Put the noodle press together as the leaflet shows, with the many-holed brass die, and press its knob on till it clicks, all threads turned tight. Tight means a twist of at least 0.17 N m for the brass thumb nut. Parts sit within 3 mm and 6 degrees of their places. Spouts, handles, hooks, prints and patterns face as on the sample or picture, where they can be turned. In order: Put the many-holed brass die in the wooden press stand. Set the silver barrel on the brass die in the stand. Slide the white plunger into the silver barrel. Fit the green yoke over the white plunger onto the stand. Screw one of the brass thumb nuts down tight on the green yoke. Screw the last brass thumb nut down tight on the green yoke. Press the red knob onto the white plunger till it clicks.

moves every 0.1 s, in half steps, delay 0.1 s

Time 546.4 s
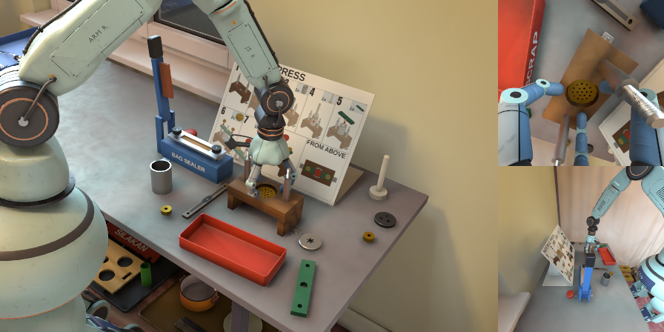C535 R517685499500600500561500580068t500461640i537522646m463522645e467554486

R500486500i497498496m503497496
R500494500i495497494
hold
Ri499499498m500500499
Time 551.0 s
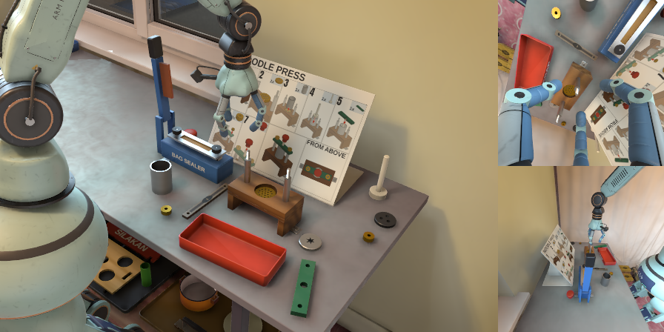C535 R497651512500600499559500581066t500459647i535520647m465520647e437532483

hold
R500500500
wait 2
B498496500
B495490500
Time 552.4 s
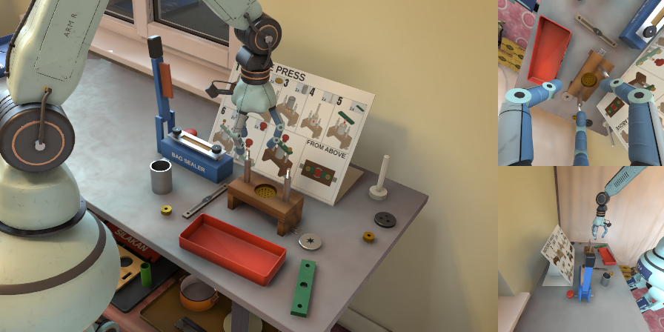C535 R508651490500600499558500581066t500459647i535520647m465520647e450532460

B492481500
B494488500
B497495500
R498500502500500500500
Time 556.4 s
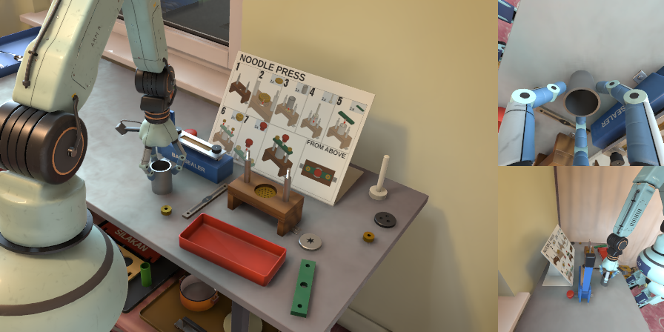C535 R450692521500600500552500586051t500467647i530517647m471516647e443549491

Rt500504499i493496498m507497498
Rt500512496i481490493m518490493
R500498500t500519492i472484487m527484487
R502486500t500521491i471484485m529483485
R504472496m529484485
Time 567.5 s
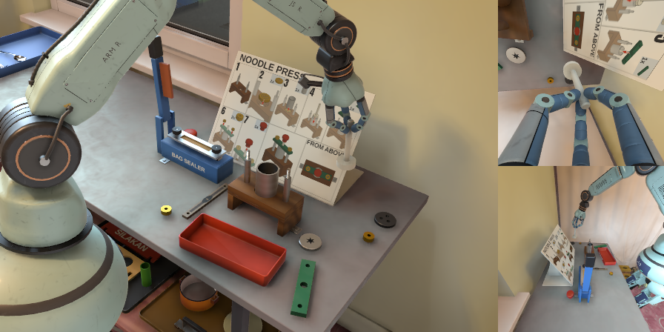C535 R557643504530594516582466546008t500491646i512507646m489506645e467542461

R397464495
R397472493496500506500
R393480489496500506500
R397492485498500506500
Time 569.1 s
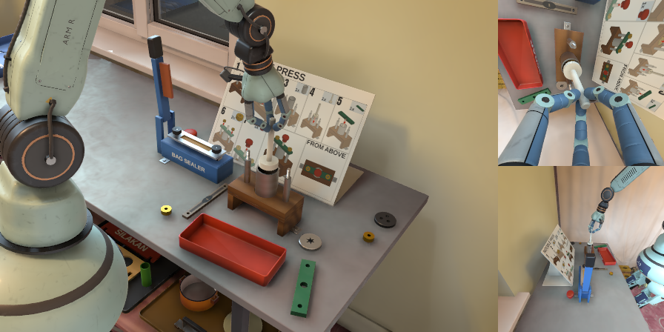C535 R517644498523596514584473546008t500491646i512507646m489506646e446529454

R500516500
hold
hold
hold
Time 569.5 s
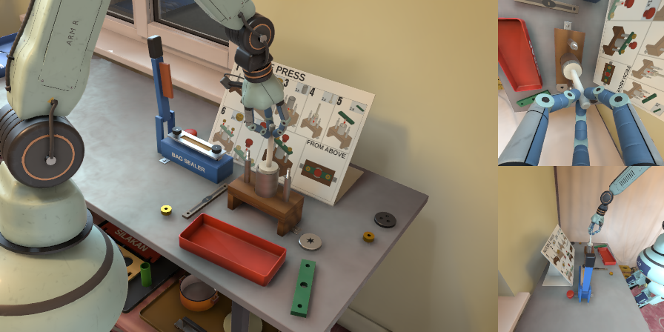C535 R517647498523596514584473546008t500491646i512507646m489506646e447530455

R500522498
R500542498
R500550500
R500546502
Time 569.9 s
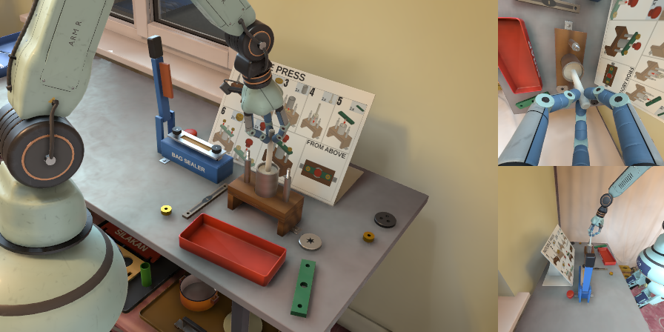C535 R517653498523596514584473546008t500491646i512507646m489506646e451532457

R498544500
R498544500
R500534500t500513493i480491488m519493489
R500520500
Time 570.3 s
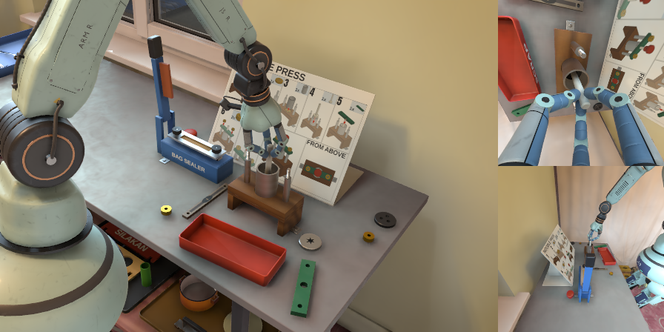C535 R517663498523596514584473546008t500491646i512507646m489506646e456536461

hold
Ri479490487m520492488
Rt500515491i477489484m522490486
R500504500t500517489i474487482m524489483
Rt500514492i479490487m520491488
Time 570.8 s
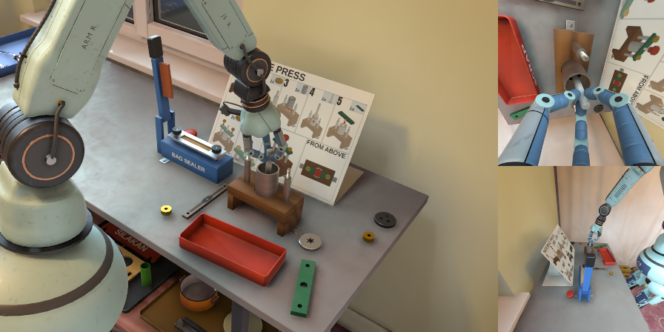C535 R517664498524596514584473546008t500491646i512507646m489507646e456536461

Rt500505498i493496497m507497497
Rt500498500i501500500m499500500
Rt500496500i503501500m497501500
Rt500495500i504502500m496502500
Rt500489500i507504500m493504500
Rt500491501
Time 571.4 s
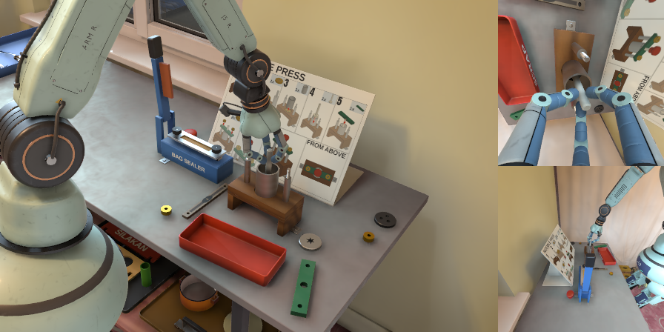C535 R517664498523596514584473546019t500485646i516509646m484509646e457536461

R500498500t500494501i502501501m497502501
Rm500500501
Ri499499500
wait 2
R500484500
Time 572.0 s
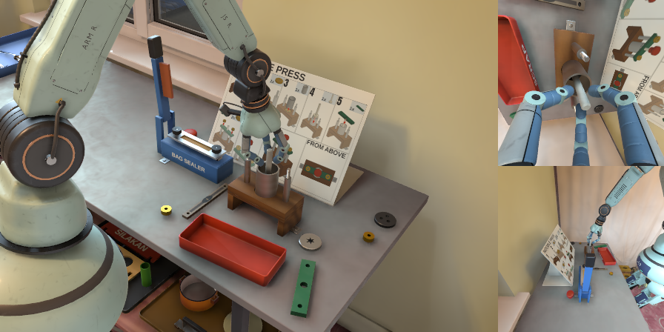C535 R517664498523596514584473546026t500479647i518510646m482511647e456536461

R500466500
R500454498
R504452494498502502500t500494500i505503500m495503500
R514466469498504506500t500487500i511507500m489507500
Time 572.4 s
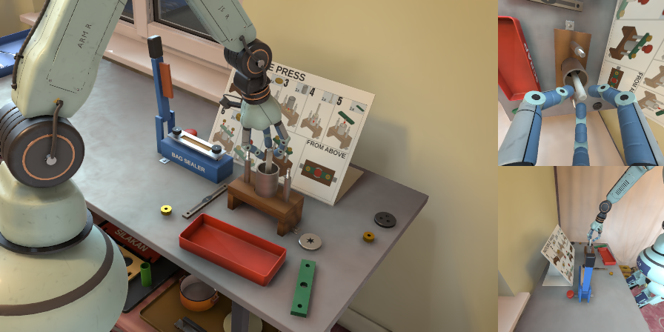C535 R517657498523596514585473546027t500479647i518510646m482510647e452533458

R524488442497506508500m489506500
R535512422497508510500
R538534411495510510500
R538554407495512512500
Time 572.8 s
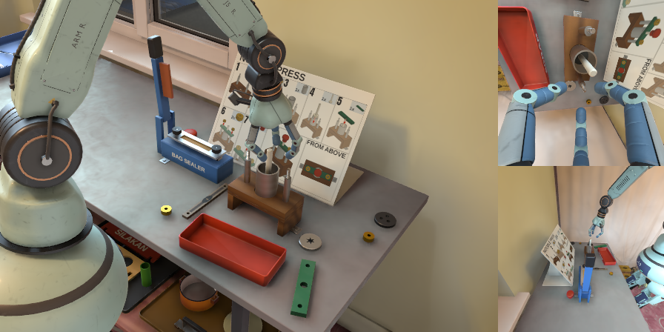C535 R522656484517598511588480542051t500466647i529517646m471517647e457534454

R538564415495512512500
R537574423493510511500
R536580431493510511500
R536584435493512511500
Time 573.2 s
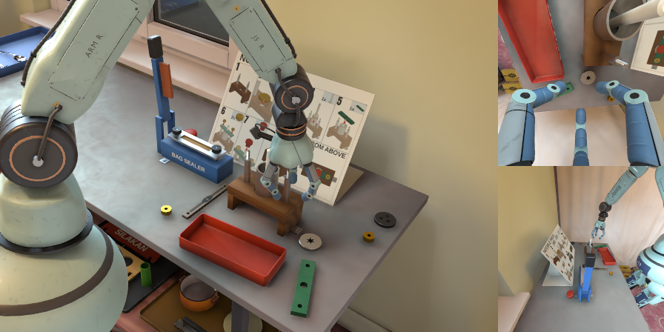C535 R530670466509599506593490536052t500466647i529517646m471517647e473543452

R536588439495510510500
R533588452495508508500
R526586462494508506500
R515568479496506504500
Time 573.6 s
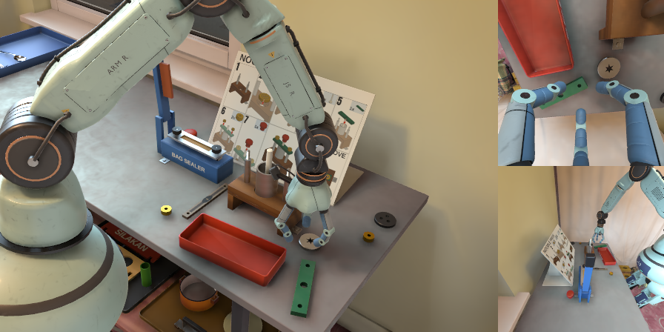C535 R538690454501600501596499529052t500466647i529517646m470517647e489558449

R506546494
R500522500
hold
hold
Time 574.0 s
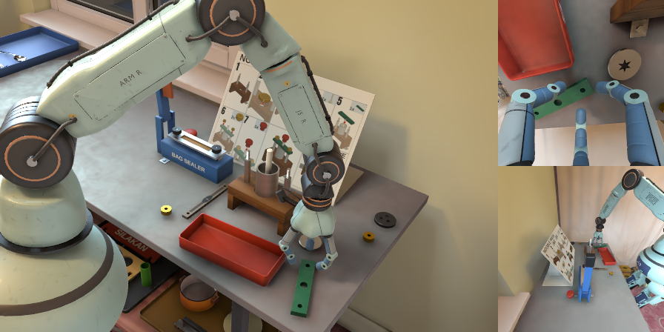C535 R539698453500600500596500527052t500466647i529517646m470517647e492563449

hold
R504512496
R506526494t500506500i496497500m505497500
R504534496
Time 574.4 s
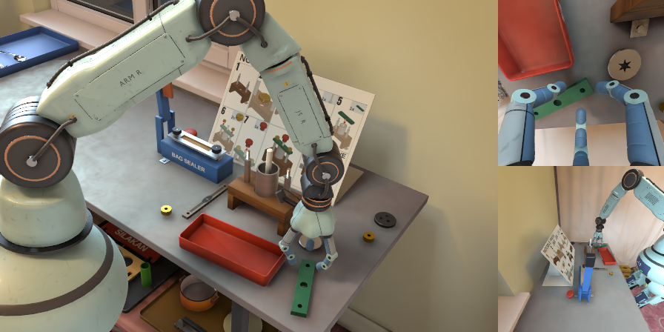C535 R539700452500600500596500527052t500466647i529517646m471517647e494565449

R500530498t500506500
R500518500t500506500i496498500m505497500
Rt500506500i496498500m505497500
Rt500506500i496498500
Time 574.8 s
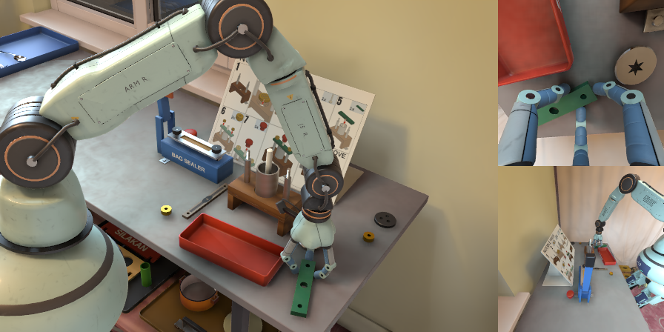C535 R540705452500600500596500527039t500474647i525514647m476513647e496568449

Rt500504498i496497498m505497498
Rt500511495i487492494m514492493
Rt500518491i478487488m523487487
Rt500520490i476486487m524486486
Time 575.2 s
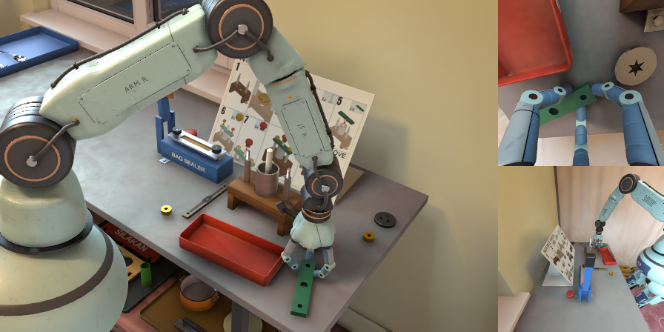C535 R540705452500600500596500527034t500476646i523513646m478513646e496568449

R500500500t500513494i484491493m517489492
Rm516489492
Rt500512495
Rt500513495
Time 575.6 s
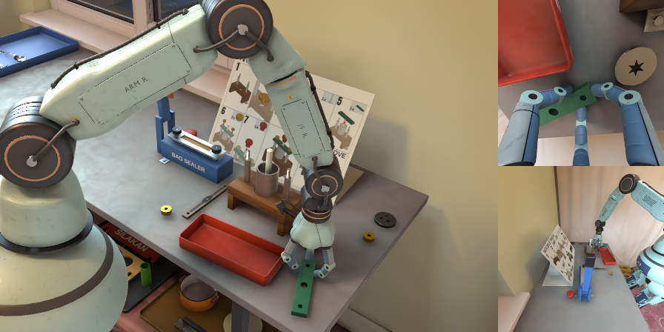C535 R540705452500600500596500527034t500476646i522513646m478513646e496568449

R500492500
R500484500
R500474500
R500468500
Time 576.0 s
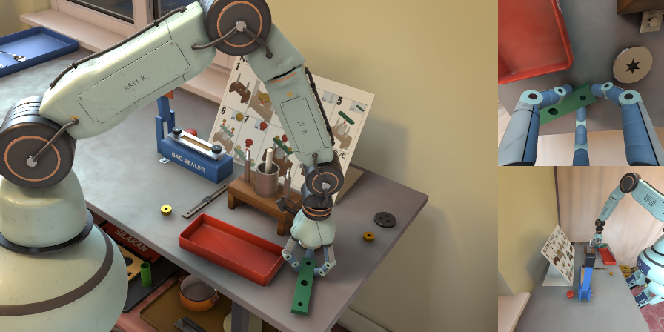C535 R540702452500600500596500527034t500476646i522513646m478513646e494566449

R500462500
R500466500
R500478500
hold
